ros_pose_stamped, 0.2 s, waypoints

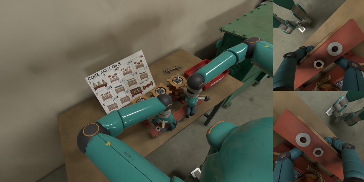R 365 -101 73, -4 -1 -100, -74 67 2, 51, tips 0 -34 145, 12 23 146, -12 44 146. L 363 85 73, -6 1 -100, 73 69 -3, 51, tips 0 38 145, 12 -20 147, -12 -42 147. Base. Camera 153 271 755, 60 -22 -77, -52 -84 -16
right_pose: {position: {x: 0.3654, y: -0.1005, z: 0.0729}, orientation: {x: 0.404, y: -0.914, z: -0.004, w: 0.019}}
right_gripper: {position: 0.0505}
right_thumb: {thumb_x: 0.0000, thumb_y: -0.0343, thumb_z: 0.1449}
right_index: {index_x: 0.0115, index_y: 0.0230, index_z: 0.1465}
right_middle: {middle_x: -0.0115, middle_y: 0.0437, middle_z: 0.1465}
left_pose: {position: {x: 0.3629, y: 0.0850, z: 0.0734}, orientation: {x: -0.395, y: -0.918, z: 0.005, w: 0.028}}
left_gripper: {position: 0.0513}
left_thumb: {thumb_x: 0.0000, thumb_y: 0.0375, thumb_z: 0.1449}
left_index: {index_x: 0.0115, index_y: -0.0202, index_z: 0.1467}
left_middle: {middle_x: -0.0115, middle_y: -0.0416, middle_z: 0.1469}
base: {forward: 0.0000, left: 0.0000, turn_left: 0.000}

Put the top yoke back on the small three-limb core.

right_pose: {position: {x: 0.3641, y: -0.1000, z: 0.1202}, orientation: {x: 0.369, y: -0.929, z: -0.006, w: 0.019}}
right_gripper: {position: 0.0354}
right_thumb: {thumb_x: 0.0000, thumb_y: 0.0015, thumb_z: 0.1312}
right_index: {index_x: 0.0115, index_y: -0.0043, index_z: 0.1353}
right_middle: {middle_x: -0.0115, middle_y: 0.0136, middle_z: 0.1404}
left_pose: {position: {x: 0.3633, y: 0.0851, z: 0.1206}, orientation: {x: -0.359, y: -0.933, z: 0.006, w: 0.028}}
left_gripper: {position: 0.0360}
left_thumb: {thumb_x: 0.0000, thumb_y: 0.0019, thumb_z: 0.1333}
left_index: {index_x: 0.0115, index_y: 0.0077, index_z: 0.1343}
left_middle: {middle_x: -0.0115, middle_y: -0.0108, middle_z: 0.1404}
base: {forward: 0.0001, left: 0.0001, turn_left: 0.000}
